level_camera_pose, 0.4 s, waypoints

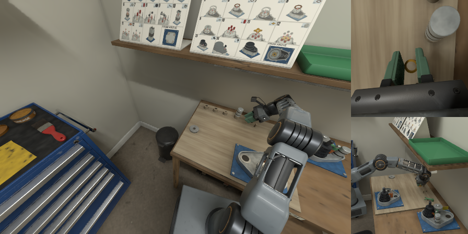R 455 536 503, -55 81 20, 33 -1 95, 23. Base. Camera 1408, 0 72 69, 100 0 0
R614634376445581520533499595023 B500500500

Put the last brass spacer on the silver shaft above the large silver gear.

R609626357448583481465500594001
